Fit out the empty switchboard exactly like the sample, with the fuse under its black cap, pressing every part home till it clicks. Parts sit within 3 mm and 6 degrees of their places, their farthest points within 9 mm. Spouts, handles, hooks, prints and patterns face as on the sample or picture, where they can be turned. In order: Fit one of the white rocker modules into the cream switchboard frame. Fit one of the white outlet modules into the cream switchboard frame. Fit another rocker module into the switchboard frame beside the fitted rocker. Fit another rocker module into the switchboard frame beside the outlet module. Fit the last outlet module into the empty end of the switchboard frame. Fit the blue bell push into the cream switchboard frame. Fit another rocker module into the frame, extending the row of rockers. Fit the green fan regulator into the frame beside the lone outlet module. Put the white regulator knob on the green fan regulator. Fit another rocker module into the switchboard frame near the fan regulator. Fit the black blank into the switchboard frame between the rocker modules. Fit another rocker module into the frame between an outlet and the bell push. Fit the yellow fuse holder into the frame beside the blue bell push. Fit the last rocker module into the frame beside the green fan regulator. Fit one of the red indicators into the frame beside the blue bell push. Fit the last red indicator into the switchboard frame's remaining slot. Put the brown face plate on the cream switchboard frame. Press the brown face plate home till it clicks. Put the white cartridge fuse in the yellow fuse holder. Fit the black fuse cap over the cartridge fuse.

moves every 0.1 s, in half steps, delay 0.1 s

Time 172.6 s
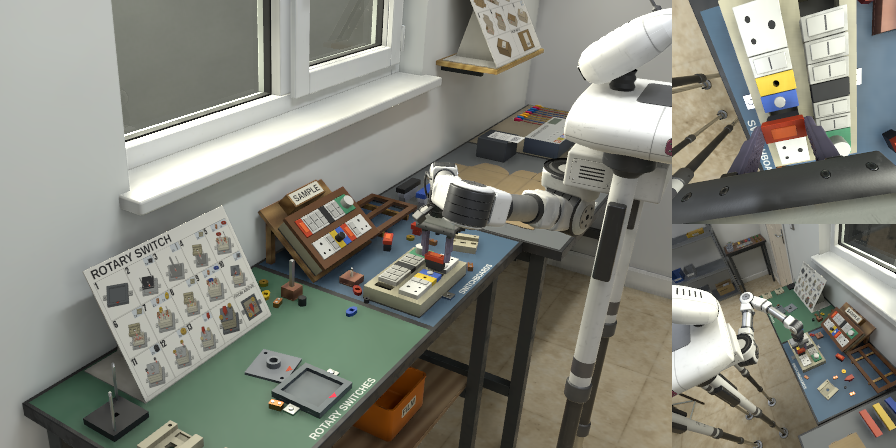C524 R570717681500600501417500556054e568639592

R499518498
R500520500
R498520501
R498520501
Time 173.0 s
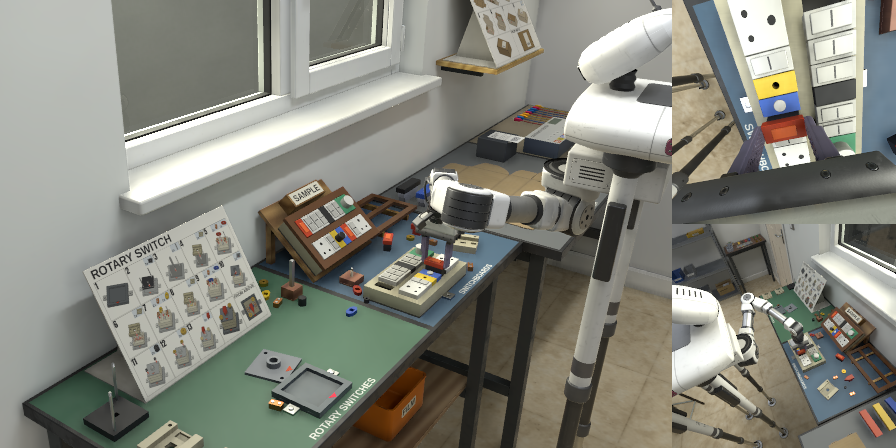C524 R570721681500600501417499556054e567641592

R500520500
R500520500
R500524500
R500530500
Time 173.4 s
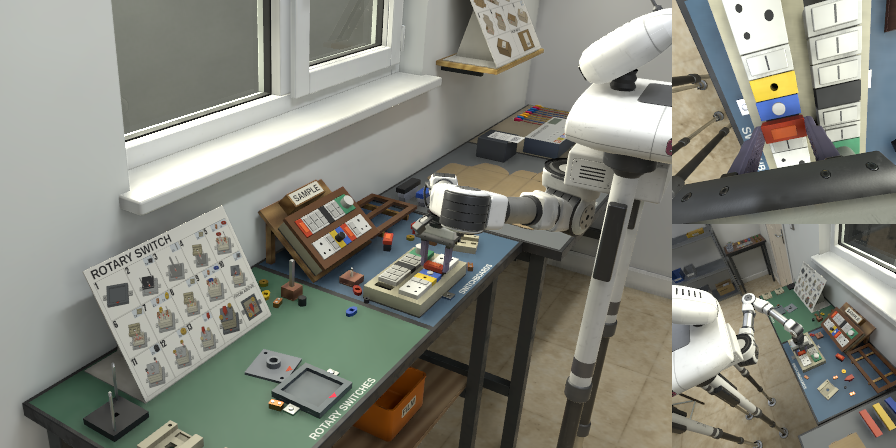C524 R570724681499600501417499556054e566643592

R500528500
R500536500
R500542500
hold
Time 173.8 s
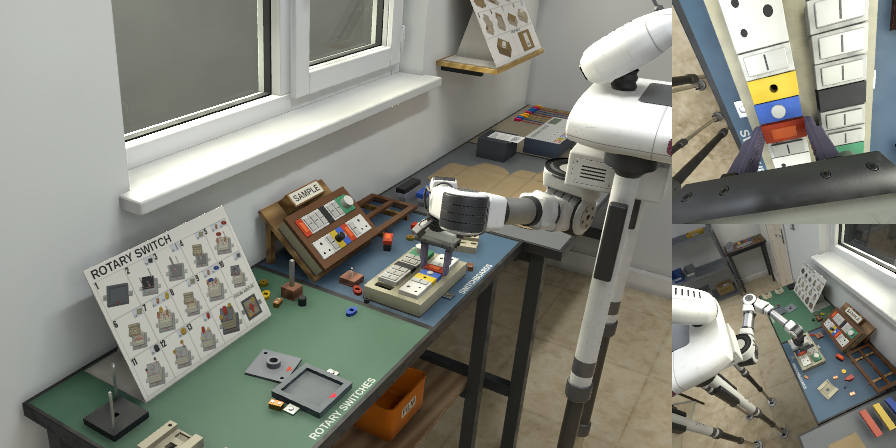C524 R570727681499600501417499556054e565644593

hold
hold
R500514500
R502504499499500498510e500508493
R502500499499500498509
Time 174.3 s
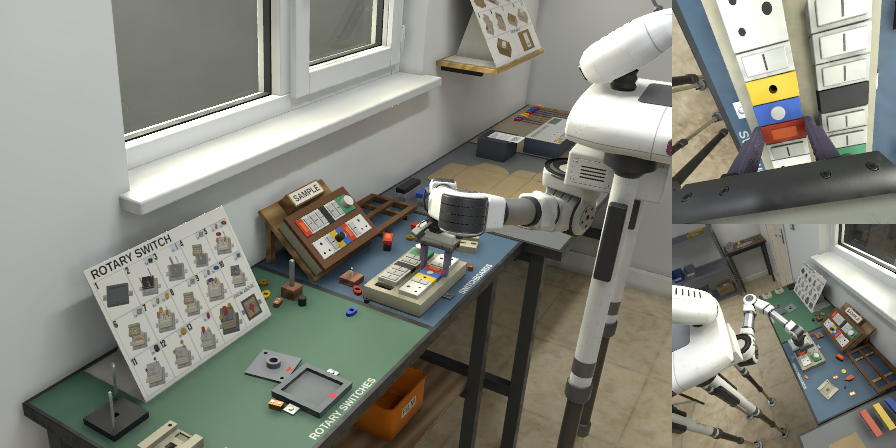C524 R570727681499600501417499556054e565645593

hold
hold
R500498500
R500490500
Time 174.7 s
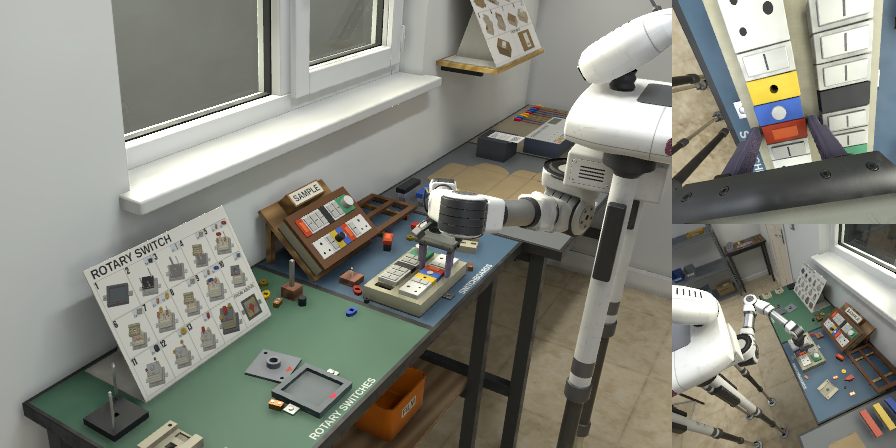C524 R570727681500600501417499556064e565646593

R498480501500502500500
R495466510500506500500
R487454524500514500500
R479460543500524500500
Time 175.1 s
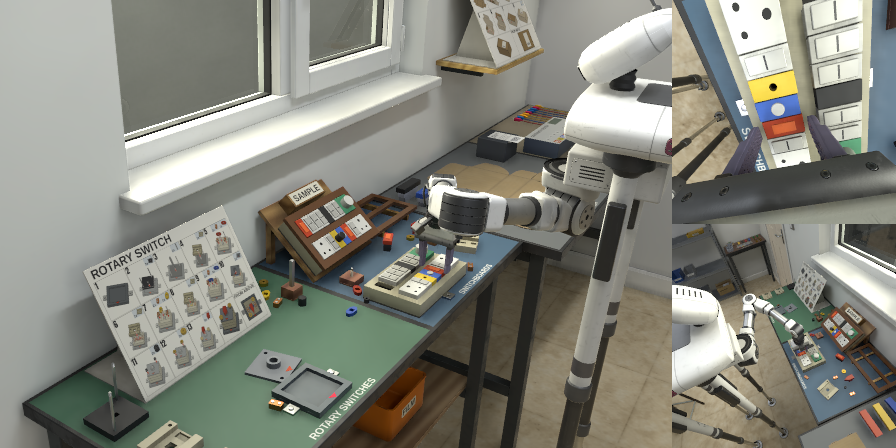C524 R570724681500600501418500557063e566643593

R473472556500532500500
R470486562500536500500
R471492564500538500500
R471496564500538500500
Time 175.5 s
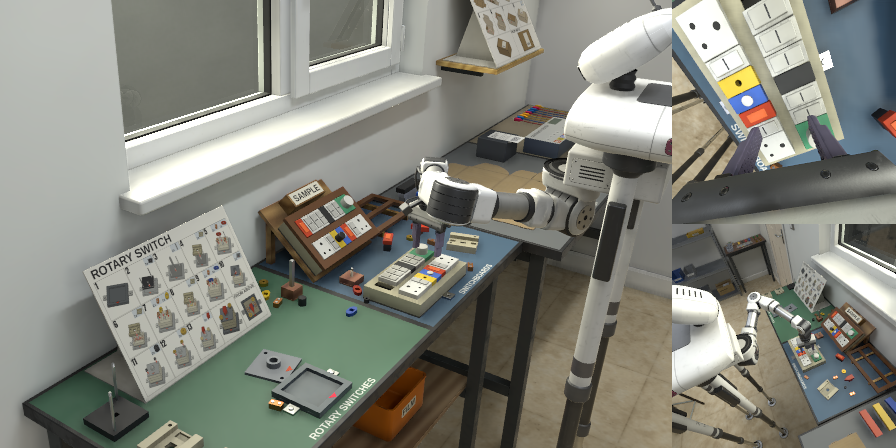C524 R564717692500600501432500574063e560642603

R469498565500538500500
R468500563500538500500
R470502562500538500500
R470500562500538500500
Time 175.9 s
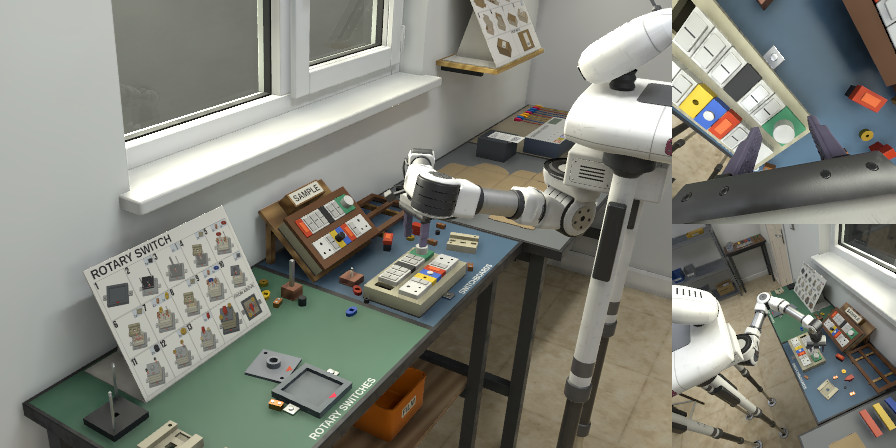C524 R558716706501600500455500590063e554644616

R469500565501538502500
R468500563501538502500
R470502562501536502500
R470504560500536500500
